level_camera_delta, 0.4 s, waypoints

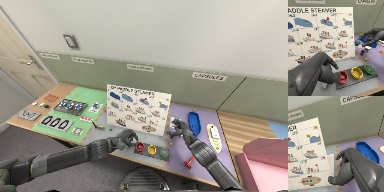R 167 568 282, -64 65 41, 54 0 84, 40, tips 15 9 125, 15 84 125, 6 43 75, -10 40 66, -21 39 60. L -46 592 205, 58 81 -10, -17 0 -99, 3, tips 15 -34 124, 16 -60 126, 6 -44 71, -9 -40 64, -21 -39 58. Base. Head -1 46. Camera 677, 0 72 70, 100 0 0

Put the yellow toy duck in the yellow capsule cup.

R500500500500500500501t500500500i500499500m500500500l500500500 L492490503500500500499t500501500i500500500m500500504r500500501l500500500 B500500500
